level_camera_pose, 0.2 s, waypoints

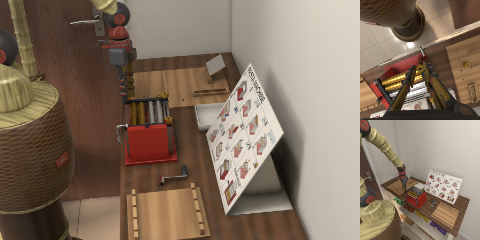R -224 867 1595, 0 100 -1, 24 1 97, 22. Base. Camera 1026, -2 52 85, 100 5 0
R444717649500600499524501597022 B500500500

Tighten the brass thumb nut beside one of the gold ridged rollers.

R444717649499600499568501573013
